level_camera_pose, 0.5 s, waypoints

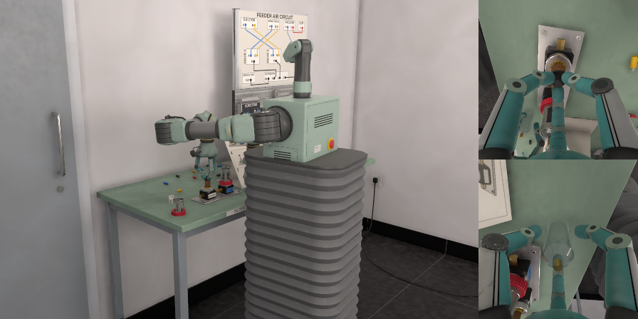R 61 586 1991, 0 100 0, 40 0 -91, 51, tips 0 -34 147, 29 17 146, -29 17 146. L -137 525 1892, 0 100 0, -99 0 10, 12, tips 0 14 147, 13 -7 146, -12 -7 146. Base. Camera 632, 0 23 97, 100 0 0
R515647748500600500540500409051t500500500i500500500m500500500 L466631723500600500401500510012t500500500i500500500m500500500 B500500500

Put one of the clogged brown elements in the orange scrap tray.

R515632748500600500540500409052 L466632723500600500401500510011m500501500
